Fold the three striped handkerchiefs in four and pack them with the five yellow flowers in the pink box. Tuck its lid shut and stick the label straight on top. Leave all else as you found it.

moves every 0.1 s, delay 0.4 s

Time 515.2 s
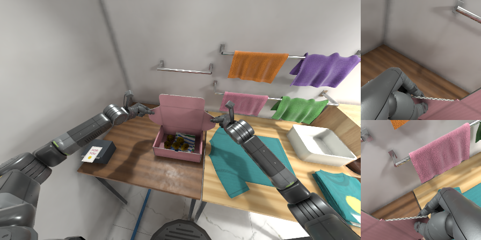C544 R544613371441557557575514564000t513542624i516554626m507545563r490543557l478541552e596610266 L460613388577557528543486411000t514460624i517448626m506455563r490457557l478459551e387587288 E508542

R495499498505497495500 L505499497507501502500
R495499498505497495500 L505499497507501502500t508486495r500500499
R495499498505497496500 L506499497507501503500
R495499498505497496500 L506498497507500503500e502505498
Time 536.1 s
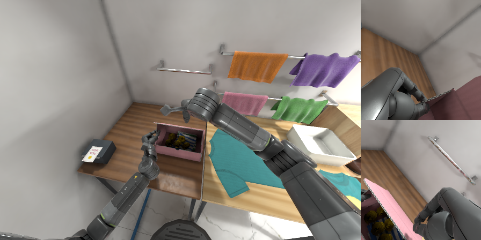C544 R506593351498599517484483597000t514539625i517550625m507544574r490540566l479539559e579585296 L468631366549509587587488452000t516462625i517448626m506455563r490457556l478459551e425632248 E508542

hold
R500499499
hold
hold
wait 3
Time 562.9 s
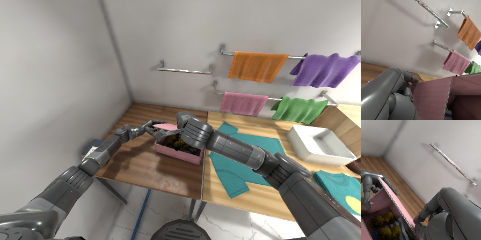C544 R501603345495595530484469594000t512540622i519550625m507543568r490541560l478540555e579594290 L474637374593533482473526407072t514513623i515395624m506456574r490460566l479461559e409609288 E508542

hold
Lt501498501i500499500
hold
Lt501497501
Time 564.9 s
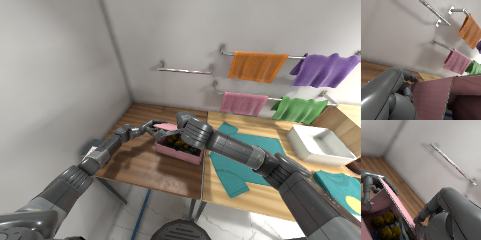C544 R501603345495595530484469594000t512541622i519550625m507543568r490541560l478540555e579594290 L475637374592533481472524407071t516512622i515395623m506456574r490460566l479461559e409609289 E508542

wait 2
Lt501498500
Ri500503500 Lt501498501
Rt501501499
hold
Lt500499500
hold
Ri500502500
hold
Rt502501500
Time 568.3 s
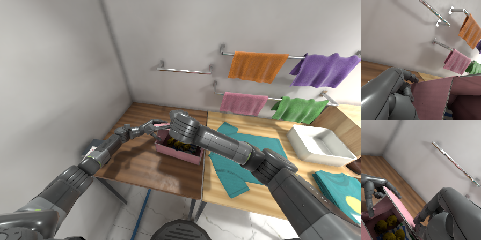C544 R494603348497596528489472595000t512540622i519549625m507543568r490541560l478540555e571593293 L475637374592533481472524407071t515512623i515394623m506456574r490460566l479461559e409609288 E508542

R499502495501501500500
R499504494
R499506493502500500500
R499506493
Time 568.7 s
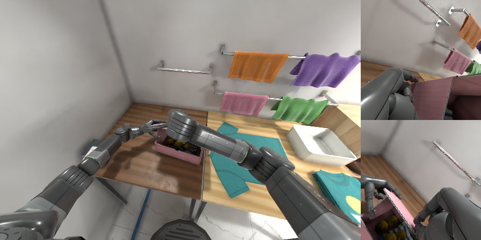C544 R493603348497596527490473596000t512540622i519549625m507543568r490541560l478540555e569592294 L475637374592533481472524407071t515512623i515394623m506456574r490460566l479461559e409609288 E508542

R500506493502500500500
R500505494502500500500 L501498499t502500500
R500506495503500500500
R499507495503500501500i500502500 Lt503499500
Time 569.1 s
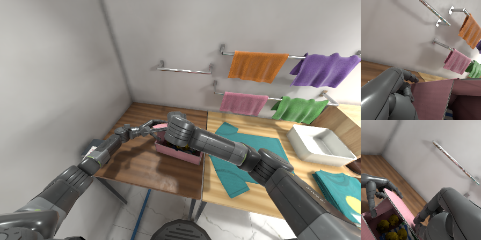C544 R492605346498596529491471595000t512541622i519549625m507543568r490541560l478540555e569593294 L475637374592533481472524407072t514512622i515394623m506456574r490460566l479461559e409609288 E508542

R500507495503500501500i500502500
R500507495503500500500t502505498i501497498m500501499 Lt504499500
R500508496503500500500t502506498i501496498m500500497r500501498l500501498 Lt505498500
R500509496503500500500t502505498i501497498m500500497r500501497 Lt506497501
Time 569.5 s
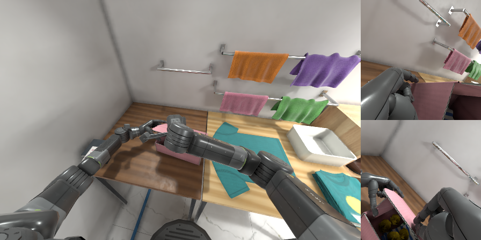C544 R491607345498595532491468594000t512541622i519550625m507543568r490541560l478540555e569595293 L475637374592533481472524407072t513513622i515394623m506456574r490460566l479461559e409609288 E508542

R501508496504500501500t502500500i500501500m500500497 Lt507496501
R501508496504500501500t502503498i500498498m500501498l501500498
R501509497503500500500t503504499i500497498m500501498r500501499
R500508498502500500500t504505500i500496498 Lt508498501
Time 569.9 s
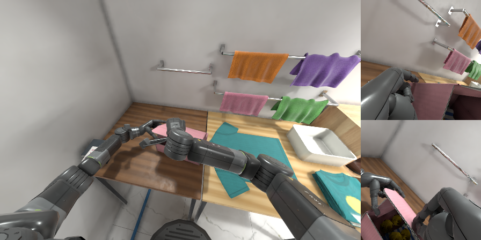C544 R491609344497593536491464593000t511543621i520549625m507544566r490542559l478541554e570597291 L475638374592533481472524407071t513512622i515394623m506456574r490460566l479461559e409609288 E508542

R500507498502500500500t504503501i499497498 Li499503501
Rt504503501i499496498m500500502r500499501l500500501 Lt509499501i499505501
Ri499496498l500500502 Lt510498501i499507502
Rt505503501i499495498 Li498508502
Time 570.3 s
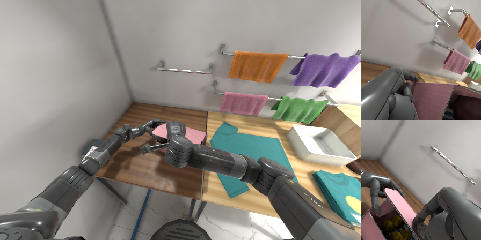C544 R491612343496591540491459591000t511545620i520548625m507545563r490543557l479541551e571600289 L475638374593533481472525407070t513510622i516393623m506456574r490460566l479461559e409609288 E508542

Rt505504501m500499501r499500501 Lt510497501i499509502
Li499510503
Rt506499502i499501500m500499502r500500501l500499501 Lt510497501i499512503
Rt506496502i498503501m500500504r500499503l501499503 Li499513503
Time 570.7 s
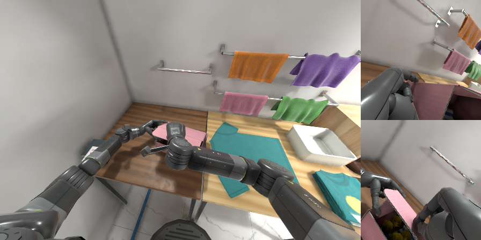C544 R491613343496591542491458590000t510546621i520548625m507545565r490542558l478541553e571600289 L475638374593533481472525407071t514511622i516394623m506456574r490460566l479461559e410609289 E508542

Rm500500506r500499505l501498504 Li499514503
Rt507497502i499500500m500500505r500499505l501499504
Rt507507499i501488496m499500500r500500501l501500500
Rm500500497r500500497l500500498
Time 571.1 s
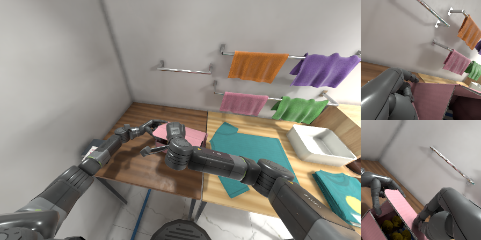C544 R491613343496591542491458590000t508547622i518549625m507544567r490542559l478541554e571600289 L475637374593533482473525407071t515512622i516395624m506456574r490460566l479461559e410609289 E508542

Rt508504499i502490496r500500497
Rt508500501i501495499m500500497r500500497l500500498 Li498513503
Rt508504500i502491497l500501499
Rt508503500i501493498m500500498r500501499l500501499
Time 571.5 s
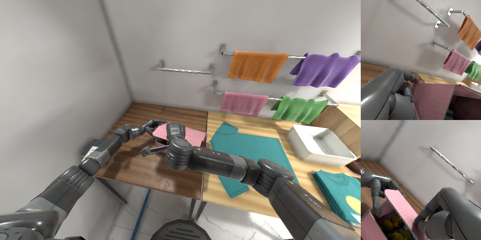C544 R491613343496591542491458590000t508548622i517550625m506544571r490541563l479539557e571601289 L475637374593533482473525407071t515513622i516396624m506456574r490460566l479461559e410609289 E508542

Rm500500498r500501499l500501499
Ri501492497m500500499 Lt508496501
hold
Ri501492497 Lt507496501
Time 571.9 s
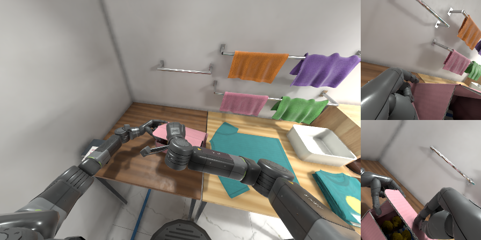C544 R491613343496591542491458590000t508549622i518550625m506544568r490541560l478540554e571601289 L475637374593533482473526407071t515513622i515396624m506456574r490460566l479461559e410609288 E508542

hold
Ri500493497 Lt506496501
hold
Lt506496501
hold
Lt506496501
hold
Lt506496501
Lt505496501
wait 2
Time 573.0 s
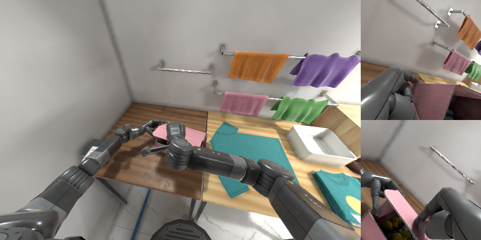C544 R491613343496591542491458590000t508548622i518547624m506545567r490542559l478541554e571601289 L475637374593533482473525407071t513512622i515396624m506456574r490460566l479461559e410609288 E508542

hold
hold
hold
hold
hold
Li499513503
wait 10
R501503499
R501504498501501500500
R500506497502502500500
R500508496502502501500
R499510497502502501500
R499511497502501500500 Lt506496501i500513503
R499510497503501500500t507495502i499503501m500499500r500500501l501500501e500503498
R500510497503500500500m500499503r500499503l501499503
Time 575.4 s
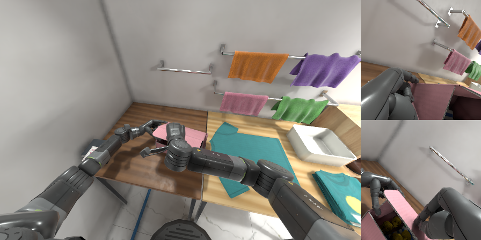C544 R490613343497590544492456590000t508548622i518547624m506545567r490542559l478541554e571601288 L475637374593533482473525407071t513512622i515396624m506456574r490460566l479461559e410609288 E508542

R500511498504500500500i499503501m500499505r500499505l501499504
R500511498504500501500t507496502i499500500l500499504 Li499513503
R500511499503500501500t508501501i501495498l500500502
R500510499503500500500t508503500i501491497m500500498r500500498l500500498
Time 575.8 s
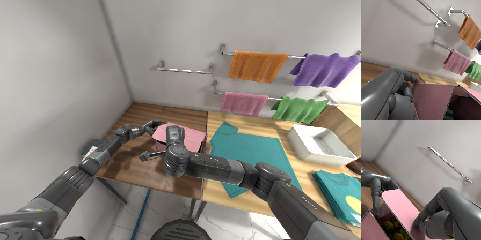C544 R490616342497588547494453588000t508548622i518548624m506544567r490542559l478541554e570603287 L475638374593533482473525407070t512512622i516396624m506456574r490460566l479461559e410609288 E508542

R501508500502500500500t508505499i501490496m500500497r500500497
R501506500502500500500t508501501i500495498m500500497 Lt507496501
Rt507495502i500501500m500500497r500501498l500501498
Rt507498501i501499500m500500498 Li498512502
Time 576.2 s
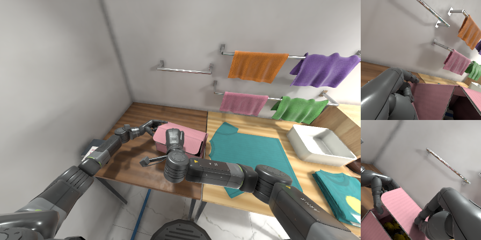C544 R489619342496585552495448585000t507549621i517550625m506543572r490541564l479539558e571605286 L475637374593533482473525407070t512511622i516396624m506456574r490460566l479461559e410609288 E508542

hold
Ri501498500
Rt506497501r500500501l501500501
Rt506495501i501501500m500499502r500499502l501499502
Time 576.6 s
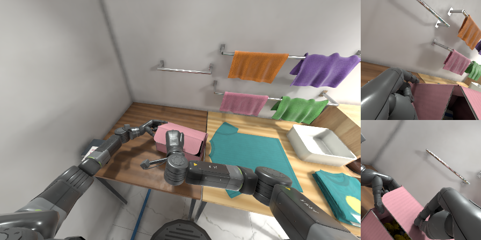C544 R489621342496584554494446584000t507549622i517549625m506544569r490541561l479540555e571605285 L475637374593533482473525407069t512511622i516397624m506456574r490460566l479461559e410609288 E508542

Rt505494502i500503501m500499503r500499503l500499503
Rt505498501i501499500m500500503
Rt505502500i502497499m500501500r499500500l500500499
Rt505504499i502493498m500500497r500500497l501501498
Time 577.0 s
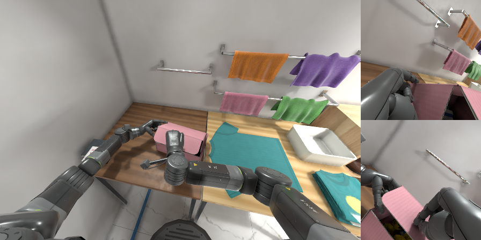C544 R489621342496584554494446584000t508549621i518548625m506544568r490542560l479540555e571605285 L475637374593533482473525407069t512511622i515397624m506456574r490460566l479461559e410609288 E508542

hold
R501502500t504501501i498497499m500500497r500500497l501501498 Li500512503
Ri497500500m500500497r500501498l500500498
Rt504499502m500501499
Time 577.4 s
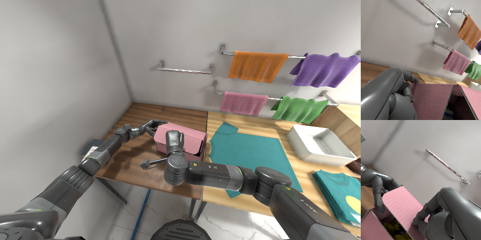C544 R489621342496584554494446584000t509549620i521547625m506544570r490541563l478540556e571606285 L475637374593533482473525407069t512511622i515397624m506456574r490460566l479461559e410609288 E508542

Rt505496503i498502501m500500502r500500501l500500501
Rt505494503i498504501m500500504r500499504l500499503
Rt506493503m500499505r500499505l500499504
Rm500500505r500500504l500499503
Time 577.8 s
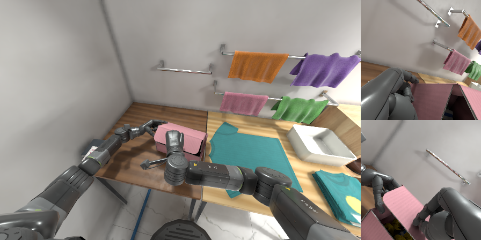C544 R489621342496584554494446584000t509550621i519546624m506544566r490541559l479540554e571606285 L475637374593533481473525407069t513510622i515397624m506456574r490460566l479461559e410609289 E508542

Ri499503501r500500503l500500502
Rm500500502l501500502
Rt507494503
Rt507497502i500499500
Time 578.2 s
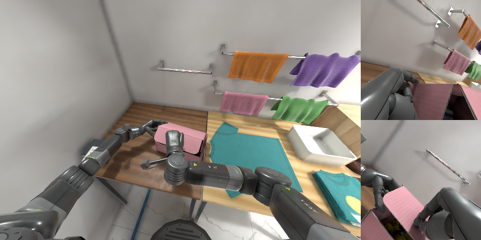C544 R489621342496584554494446584000t508549621i518548625m506544571r490540563l478539557e571606285 L475637374593533482473525407069t513510622i515397625m506456574r490460566l479461559e410609288 E508542

Rm500500499r500500499l500500499
Rt506496502i500501500
Rt506498501i501499500m500500498r500500498l500500498
Rt506497501i501500500m500500497r500500498l500501498
Rt505497501m500500497r500500497
Rt506501500i501496499m500500497l500501498
Rt506503500i501494498m500500497r500500497l500500498
Rt506504500i500494498m500500497r500500497l500501498
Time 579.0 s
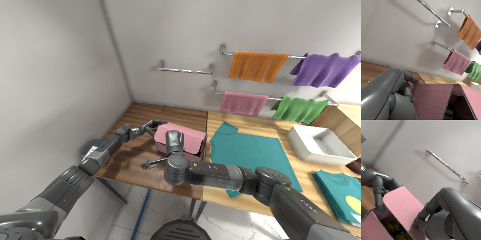C544 R489621342496584554494446584000t509550621i519547624m506544572r490540564l479539558e571606285 L475637374593533482473525407068t513510622i515397625m506456574r490460566l479461559e410609288 E508542

Rt505498502i498500500m500500497l500501498
Rt505493503i497505501m500500501r499501500l501500500
Rm500499504r499500503l501499503
Rt506493503i498503501m500499505r500500505l500498504
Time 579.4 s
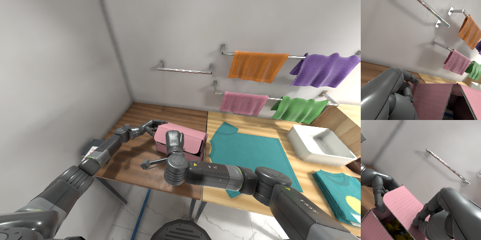C544 R489621342496584554494446584000t509550621i520546624m506544568r491540561l478540555e571606285 L475637374593533482473525407068t513510622i515397625m506456574r490460566l479461559e410609288 E508542

Rm500500504
Rm500500503r500500503l500499502
Rt507495503
Rt507497502i500501500
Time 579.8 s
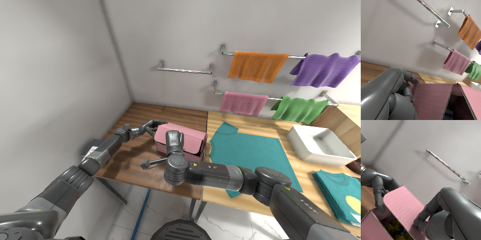C544 R489621342496584554494446584000t508549621i518547624m506543570r490540561l479540556e571606285 L475637374593533482473525407068t513510622i515398625m506456574r490460566l479461559e410609288 E508542

hold
Rt507498501i501500500m500500499r500500499
Rt506498501m500500498r500501498l500501498
Rm500500497r500500497l501501498
Rt506499501i501498500m500500497r500500497l501501498
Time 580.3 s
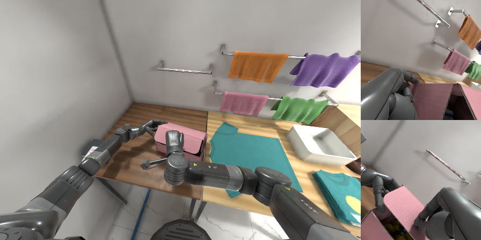C544 R489621342496584554494446584000t508549621i517547624m506543573r490540565l479539559e571606285 L475637374593533482473525407068t514510622i515398625m506456574r490460566l479461559e410609288 E508542

Rt507503500i501494498m500500497r500500497l500500498
Rm500500497r500500497l500500498
Rt506493503i498505501m500500499r500501499l500500499
R502502500501501500500t506493504i497505502m500500502r500500502l500500502
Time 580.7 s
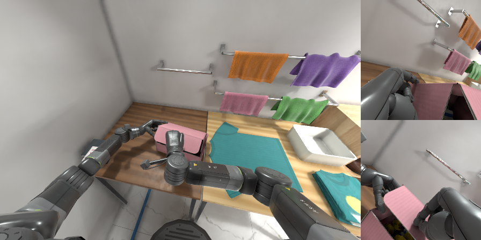C544 R489621342496584554494446584000t508550621i519547624m506544571r490541563l479540557e571606285 L475637374593533482473525407068t514510622i515398625m506456574r490460566l479461559e410609288 E508542

R502504500502501500500m500500504r500500504l500500503
R502507500504502500500m500500504r500499504l500499503
R502508501505502500500t508504499i501493497m500499500r500501500l501500500
R503509501505502501500t508504499m500500497r500500497l501501498
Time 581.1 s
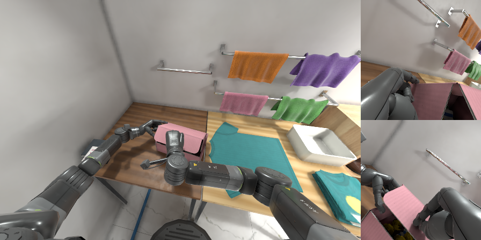C544 R489621342496584554494446584000t509549621i519547624m506544569r490541560l479540555e571606285 L475637374593533481473525407068t514510622i515398625m506456574r490460566l479461559e409609288 E508542

R503508502505502501500t507502499i501495498l501501497
R503508503506502500500t506497501i500501500m500500497r500500497
R503508504506501500500m500500497l500500498
R504508504507500500500i501501500r500501499
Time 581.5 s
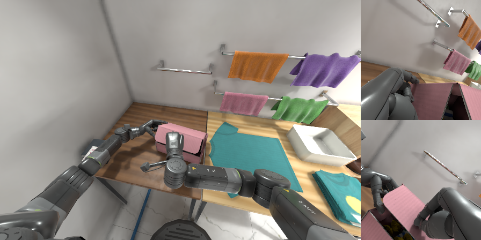C544 R489623343497581559496441581000t508550622i518547624m506544571r490541563l479539557e571607284 L475637374593533482473525407068t514510622i515398625m506456574r490460566l479461559e410609289 E508542

R504508504507500500500i501501501m500500499
R504508504506500500500t505496501e502500499
R503506504505500501500m500499500l500500501
R504505504505500501500t504496501m500499501
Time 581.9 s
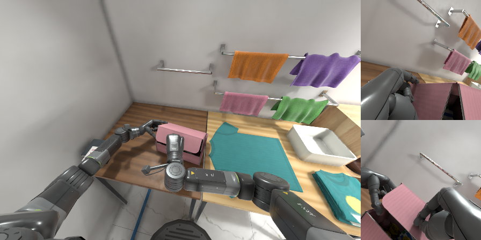C544 R490625344498576565498435576000t508550621i518547624m506544568r490541560l479540554e570609282 L475637374593533482473525407068t514510622i515398625m506456574r490460566l479461559e410609289 E508542

R503504503t504495502i501502501m500499502r499500502
Rm500500502l500499502
R502501501t503496502i501502501m500500502
Rt503500500i501498499m500500501l501500500
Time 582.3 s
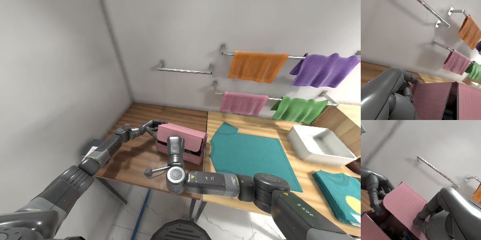C544 R490628346497570571498429570000t509549620i519547624m506544567r490541560l479540554e571609281 L475637375593533481473525407067t515510623i515398625m506456574r490460566l479461559e410609289 E508542

Rm500500498r500500498l501501498
Rt503502499i501497499m500500497r500501497
Ri501498499m500500497l500501498
Rm500500497r500501497l500501498
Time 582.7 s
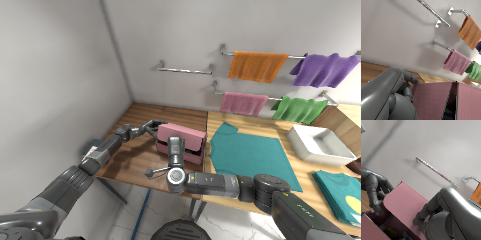C544 R491628346497569573498427569000t509549620i521546624m506543570r490541562l478540556e571610281 L475637375593533482473525407067t516509623i515398625m506456574r490460566l479461559e410609289 E508542

Rm500500497l500501498
Rr500501497l500501498 Li500511502
Rm500501498
Rl500500499
Ri499499500
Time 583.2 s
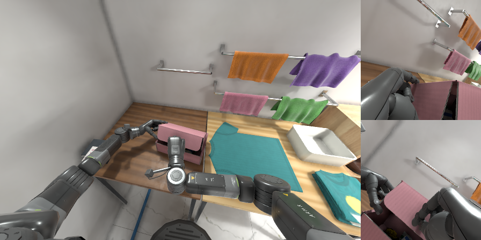C544 R491628346497569573498427569000t510550619i522544623m506544566r490542559l478541553e571610281 L475637375593533482473525407067t516509623i515398625m506456574r490460566l479461559e409609289 E508542

Rm500501499
Rt503501501
hold
hold
Rt503497501i499501500m500499501r500500501
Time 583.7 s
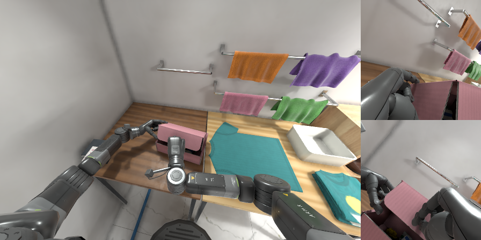C544 R491628346497569573498427569000t510551619i522544623m506545563r490543556l478542551e571610281 L475637375593533481473524407067t517509623i516398625m506456574r490460566l479461559e409609289 E508542

Rt503496501i499502500m500499503r500499502l501499502
Rt502498501i499500500m500499504r500499503l501499503 Li499511502
Rt503501500i501497499m500500501r500500501l501500501
Rt502495502i500503501r500501499
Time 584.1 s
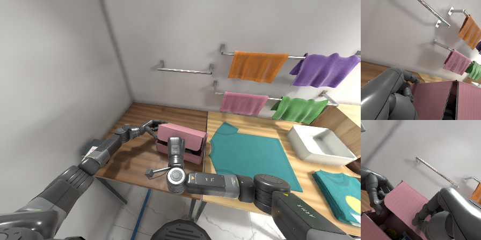C544 R491628346497569573498427569000t510551620i522545624m506545563r490543556l478542551e571610281 L475637375593533481473524407067t517509623i516398625m506456574r490460566l479461559e409609289 E508542

Rt502499501i500499500m501500500r500500499
Rt502501500i500498499m500500499r500500499
Rr500500499l500500499
Rm500501498
